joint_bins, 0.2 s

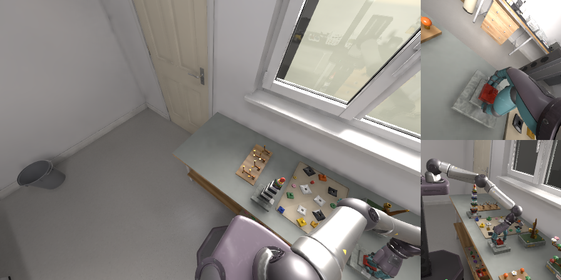R joints 25 102 -69 38 49 86 124, 407 -447 55, 1 1 -100, -100 -1 -1, 47, tips 15 15 124, 23 77 125, 6 76 125, -10 43 56, -22 42 51. Torso joints 777. Base. Camera 2 197 935, 47 37 -80, 61 -79 0

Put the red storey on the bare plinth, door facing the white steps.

126 125 128 133 127 128 125 127 128 128 128 128 128 128 128 128 128 128 128 128 128 128 128 128 128 128 128
